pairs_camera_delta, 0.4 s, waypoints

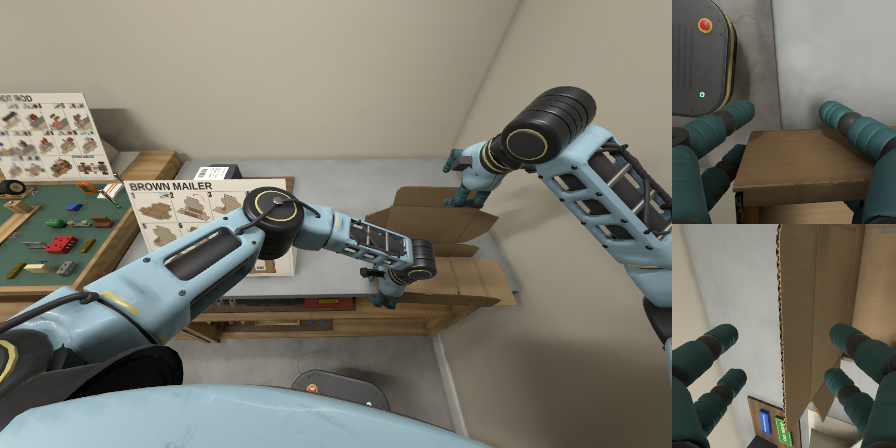R 265 -87 494, 4 14 99, -6 99 -14, 61, tips 19 -39 131, 19 39 131, -19 38 131, -19 -37 131. L 120 190 646, -23 53 82, 7 -83 55, 42, tips 18 31 130, 19 -27 130, -19 -32 131, -19 25 130. Base. Camera 1432, 0 -62 -79

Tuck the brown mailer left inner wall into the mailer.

R: position x=-1 y=-1 z=-1 rotation rx=+0.0 ry=-0.7 rz=-0.3 grip=-28 thumb thumb_x=+0 thumb_y=+15 thumb_z=-2 index index_x=+0 index_y=-22 index_z=-3 middle middle_x=+0 middle_y=-22 middle_z=-3 ring ring_x=+0 ring_y=+21 ring_z=-4 | L: position x=+4 y=-2 z=-16 rotation rx=-3.0 ry=+9.5 rz=-8.1 grip=-5 thumb thumb_x=+0 thumb_y=+1 thumb_z=+1 index index_x=+0 index_y=-6 index_z=+1 middle middle_x=+0 middle_y=-4 middle_z=+0 ring ring_x=+0 ring_y=+12 ring_z=+2 | base forward=+0 left=+0 turn_left=+0.0
